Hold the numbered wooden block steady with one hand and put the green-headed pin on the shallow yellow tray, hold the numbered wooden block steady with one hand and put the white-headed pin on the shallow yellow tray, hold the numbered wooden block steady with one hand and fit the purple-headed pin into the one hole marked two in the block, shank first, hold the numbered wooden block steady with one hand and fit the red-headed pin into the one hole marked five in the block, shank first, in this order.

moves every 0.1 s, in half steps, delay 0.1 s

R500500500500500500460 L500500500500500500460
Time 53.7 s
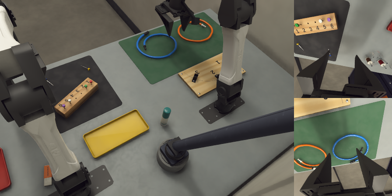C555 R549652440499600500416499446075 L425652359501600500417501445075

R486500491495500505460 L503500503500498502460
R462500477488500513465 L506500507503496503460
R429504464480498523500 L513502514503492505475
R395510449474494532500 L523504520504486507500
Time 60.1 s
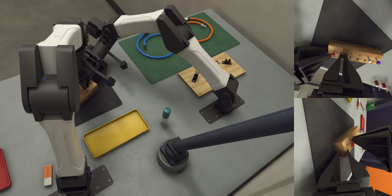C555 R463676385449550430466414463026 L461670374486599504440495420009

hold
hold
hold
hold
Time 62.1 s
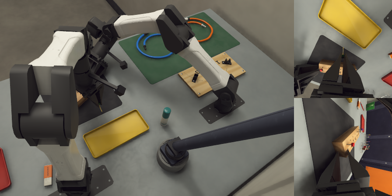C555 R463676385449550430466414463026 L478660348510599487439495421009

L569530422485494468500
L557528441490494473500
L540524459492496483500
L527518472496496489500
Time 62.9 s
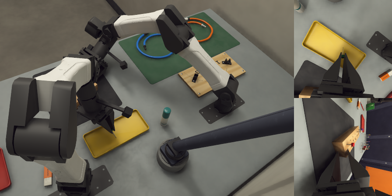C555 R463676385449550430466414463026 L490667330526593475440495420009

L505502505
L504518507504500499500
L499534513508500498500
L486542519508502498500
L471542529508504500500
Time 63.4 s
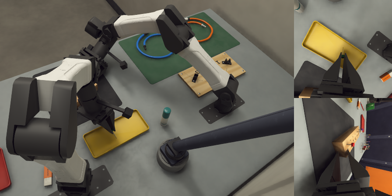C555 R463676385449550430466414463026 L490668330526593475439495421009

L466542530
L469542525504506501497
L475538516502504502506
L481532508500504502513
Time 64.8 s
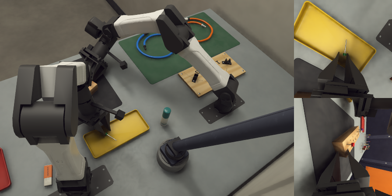C555 R463676385449550430466414463026 L484677334526593475440496420022

L438430517510508528500
L414432539520508537500
L397444555525510542500
L384462570528508545500
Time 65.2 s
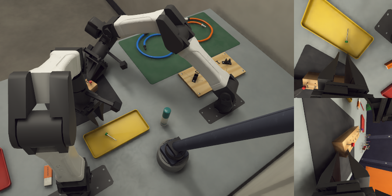C555 R463676385449550430466414463026 L477667340516597484439496420022

L380478579530508545500
L382490581530506543500
L390498579527506539500
L410504567523504532500
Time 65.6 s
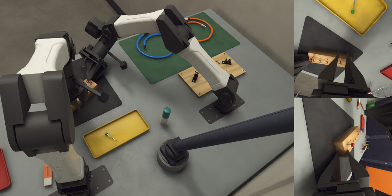C555 R463676385449550430466414463026 L461663350497600497440496420022

L429506552
L454508534
L472506522505502505500
hold
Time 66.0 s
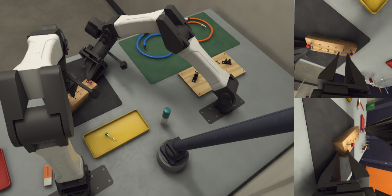C555 R463676385449550430466414463026 L451664357487599504440495420022

hold
hold
hold
L492516510503502503500
L486530511505502505500
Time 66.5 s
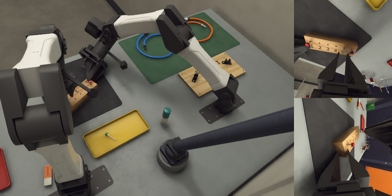C555 R463676385449550430466414463026 L450664358487599505440496420022

L489538504503502503500
L491534498498502502500
L494522499
hold
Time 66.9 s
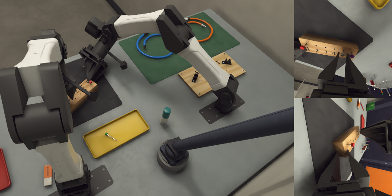C555 R463676385449550430466414463026 L450669357486599504440495420022

hold
L494504501500502502486
hold
L496502501
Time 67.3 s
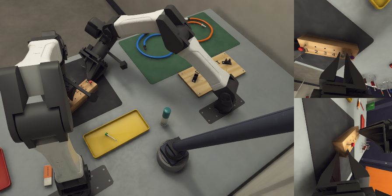C555 R463676385449550430466414463026 L450670357486599504440495420010

L496502501
hold
L496502501500500502497
hold
hold
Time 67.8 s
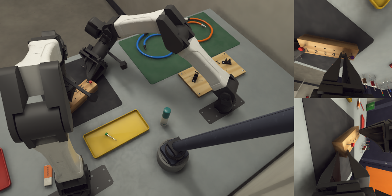C555 R463676384449550430466414463026 L450670357486599504440495420009

L499492496498502502500
L500480492496502501500
L502470489
L501462487
L503456485494500499500
L506452482493500497500
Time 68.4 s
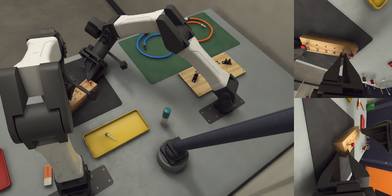C555 R463676384449550430466414463026 L450667357486599504439495421009

L523448473490498492500
L546448455488496484500
L573462429481494471500
L594480406475492462500
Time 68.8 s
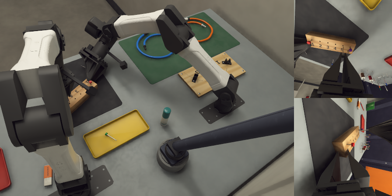C555 R463676384449550430466414463026 L451660356488599503439495421009

L604500394470492455500
L608512393467492454500
L607518399469494453500
L603524410474494456500
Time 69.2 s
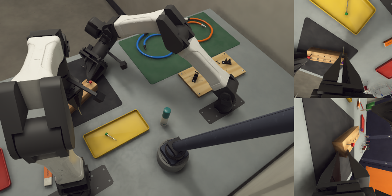C555 R463676384449550430466414463026 L464659343504600492440496420009

L592528425479494461500
L576532443485494468500
R503548512 L555528460489496478500
L535522472493496487500
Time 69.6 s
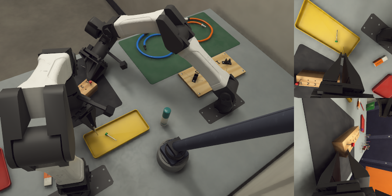C555 R463676384449550430466414463026 L477663329522595478439496421009

L520514488
R503548512520504489500
L507504503
hold
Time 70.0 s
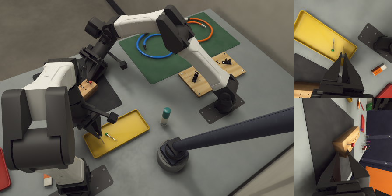C555 R463676384449550430466414463026 L481666325527593474440495420009

L505504505
L506518509504498499500
R503548512 L505534513506500501500
L492542520506502501500
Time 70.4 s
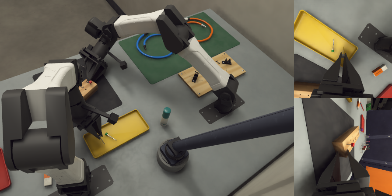C555 R463676384449550430466414463026 L481667325527593475440495420009

L476542530506504501500
L468542532
L467544526507504503500
L471544519507504505500
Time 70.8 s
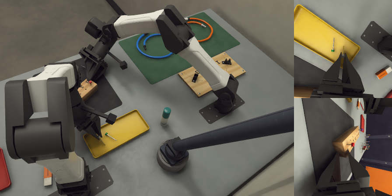C555 R463676384449550430466414463026 L479672327529592473440495420009

L480538512505504505513
L484530510503504505500
hold
hold
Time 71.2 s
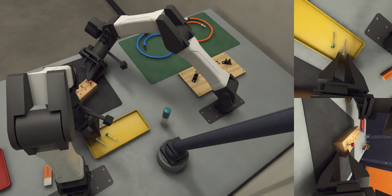C555 R463676384449550430466414463026 L477676328528592474440496420022

hold
hold
hold
L490484494497504505500
L481464490496504509500
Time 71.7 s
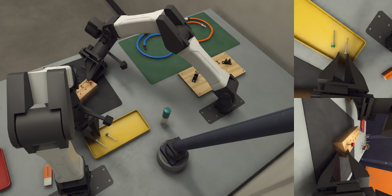C555 R463676384449550430466414463026 L477677329527593474440496420022

L466442501502504518500
L448430515510504528500
L430432536520506537500
L413442554525508540500
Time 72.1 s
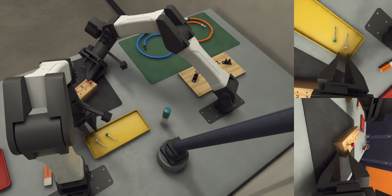C555 R463676384449550430466414463026 L473671331522595478440495420022

L401460571528508543500
L393478583530508543500
L392492585530506543500
L397500580529506539500
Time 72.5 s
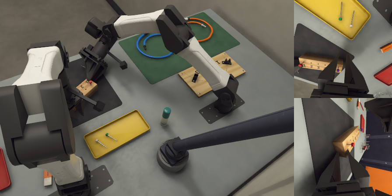C555 R463676384449550430466414463026 L461663341504600492440496420022

L414504568523506532500
L433506551517504523500
L456506534
L474506522505502505500
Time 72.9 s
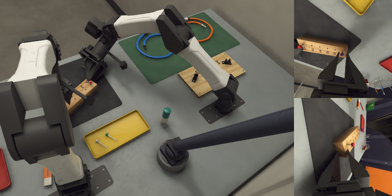C555 R463676384449550430466414463026 L449663350489599503440496420022

L485504514
hold
hold
hold
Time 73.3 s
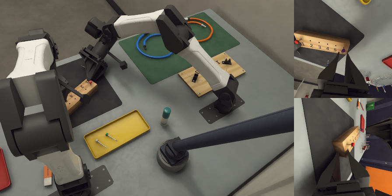C555 R463676384449550430466414463026 L446664352487599505440496420022

L494516510505502503500
R502546510 L493532514505504505500
L495540507503504503500
L498536500498502502500
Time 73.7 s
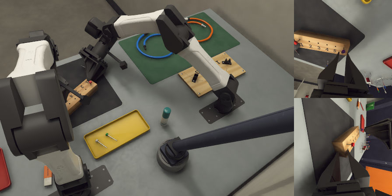C555 R463676384449550430466414463026 L446666352487599505440496420022

L496524499
hold
hold
L497502503500502502486
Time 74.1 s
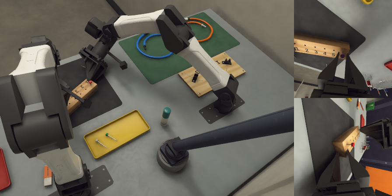C555 R463676384449550430466414463026 L447670352487599504439495421022

L497502503
hold
hold
hold
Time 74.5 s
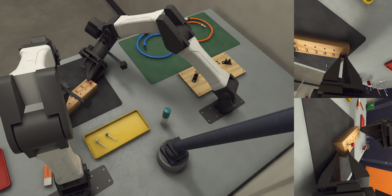C555 R463676384449550430466414463026 L447670352487599504439495421009

L496502501500502502497
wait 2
L499492496498502500500
L502482491496502501500
L502470489
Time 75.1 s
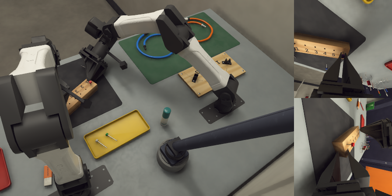C555 R463676384449550430466414463026 L446670352487599504439495421009

L503462487
L503458487496500499500
L504456491494498499500
R503548512 L511460504494494499500
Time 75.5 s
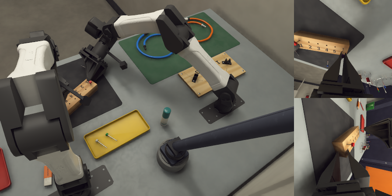C555 R463676384449550430466414463026 L447665352486599505439495421009

L521468522494492501500
L536480545
L549490565497490503500
L556498578497492503500
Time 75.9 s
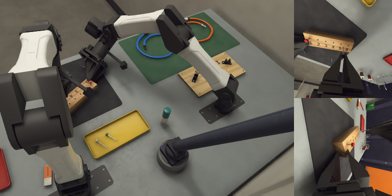C555 R463676384449550430466414463026 L450660357486599504439495421009

L555502584499494504500
L549506573
L537510559499496504500
L526512544501496504500
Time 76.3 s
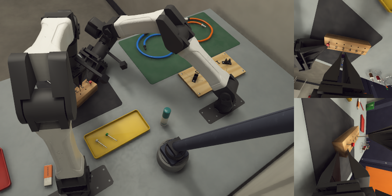C555 R463676384449550430466414463026 L458660370486599504439495421009

L515512530503498503500
L506512517500498502500
L502512508
L499510504500498502500
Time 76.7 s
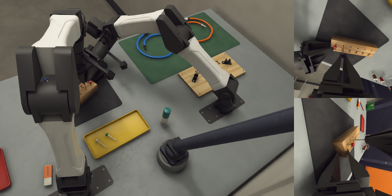C555 R463676384449550430466414463026 L461662374485599504439494421009

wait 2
L497504505
hold
L497504505502504502500
L497506505502508502500
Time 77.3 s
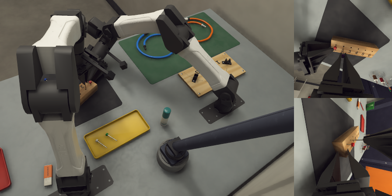C555 R463676384449550430466414463026 L461662374485599504439494421009

hold
L497506503
L498506498500506500500
L499508496
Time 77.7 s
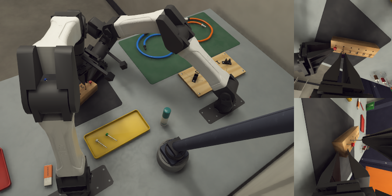C555 R463676384449550430466414463026 L461663374485599504437494422009

L499510496
L500510500
hold
hold
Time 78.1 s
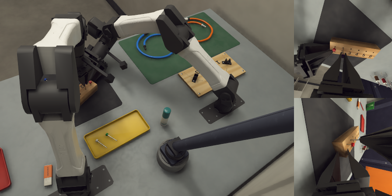C555 R463676384449550430466414463026 L461665374485599504437494423009

hold
L499508506502502498500
L498514511503502497500
L499524513
L501530512
L502530508
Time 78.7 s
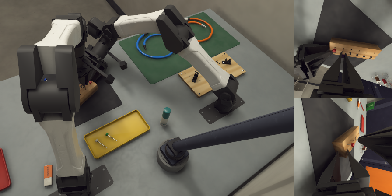C555 R463676384449550430466414463026 L461666374486599504437494423009

L500528502502500498513
hold
L500512502
hold
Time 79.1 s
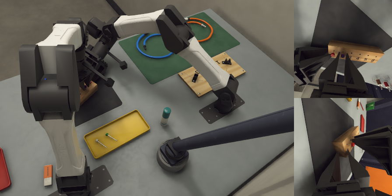C555 R463676384449550430466414463026 L461670373486599504437494423022

hold
hold
L503484495498498498500
L504466489496496499500
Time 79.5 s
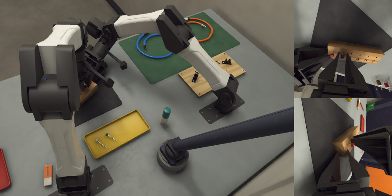C555 R463676384449550430466414463026 L460670373486599504437494423022

L507460496496492501500
L514464507497490503500
L518478519497490503500
L522492526
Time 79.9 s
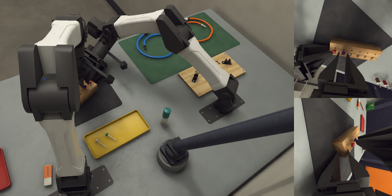C555 R463676384449550430466414463026 L461666375486599505438495422022

L517500523497494503500
L512502516498496502500
L506502509
hold
